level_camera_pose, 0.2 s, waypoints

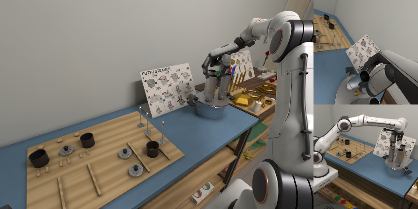R 336 296 847, -5 100 2, -91 -5 41, 45, tips 22 33 177, 33 99 178, 9 98 178, -14 61 80, -31 59 72. Base. Camera 571, 1 50 86, 100 -2 0
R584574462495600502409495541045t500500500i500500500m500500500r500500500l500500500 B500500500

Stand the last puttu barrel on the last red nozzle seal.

R584575462495600502409495541047i500502500m500502500l501500500
